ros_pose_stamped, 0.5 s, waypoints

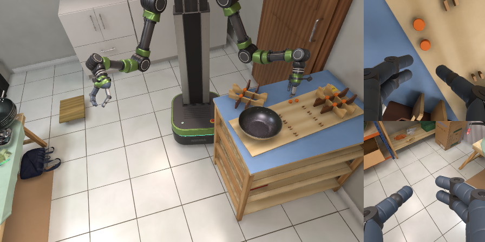R 645 -525 268, 79 -20 -57, -25 -97 0, 32, tips 0 -25 146, 12 24 147, -12 24 147. L 480 571 97, -5 0 -100, 97 -24 -4, 32, tips 0 25 145, 12 -24 147, -12 -24 146. Base. Camera 1598 -10 1206, -65 -6 -76, 1 100 -8
right_pose: {position: {x: 0.6448, y: -0.5247, z: 0.2678}, orientation: {x: 0.880, y: -0.110, z: 0.458, w: 0.057}}
right_gripper: {position: 0.0318}
right_thumb: {thumb_x: 0.0000, thumb_y: -0.0252, thumb_z: 0.1457}
right_index: {index_x: 0.0115, index_y: 0.0237, index_z: 0.1467}
right_middle: {middle_x: -0.0115, middle_y: 0.0238, middle_z: 0.1469}
left_pose: {position: {x: 0.4799, y: 0.5714, z: 0.0967}, orientation: {x: -0.786, y: -0.617, z: 0.017, w: 0.014}}
left_gripper: {position: 0.0319}
left_thumb: {thumb_x: 0.0000, thumb_y: 0.0249, thumb_z: 0.1452}
left_index: {index_x: 0.0115, index_y: -0.0238, index_z: 0.1468}
left_middle: {middle_x: -0.0115, middle_y: -0.0244, middle_z: 0.1464}
base: {forward: 0.0000, left: 0.0000, turn_left: 0.000}

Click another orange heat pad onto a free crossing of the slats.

right_pose: {position: {x: 0.6449, y: -0.5246, z: 0.2676}, orientation: {x: 0.880, y: -0.110, z: 0.458, w: 0.057}}
right_gripper: {position: 0.0321}
right_thumb: {thumb_x: 0.0000, thumb_y: -0.0247, thumb_z: 0.1462}
right_index: {index_x: 0.0115, index_y: 0.0241, index_z: 0.1470}
right_middle: {middle_x: -0.0115, middle_y: 0.0241, middle_z: 0.1470}
left_pose: {position: {x: 0.4813, y: 0.5870, z: 0.0648}, orientation: {x: -0.775, y: -0.631, z: 0.018, w: 0.019}}
left_gripper: {position: 0.0318}
left_thumb: {thumb_x: 0.0000, thumb_y: 0.0248, thumb_z: 0.1452}
left_index: {index_x: 0.0115, index_y: -0.0236, index_z: 0.1469}
left_middle: {middle_x: -0.0115, middle_y: -0.0247, middle_z: 0.1465}
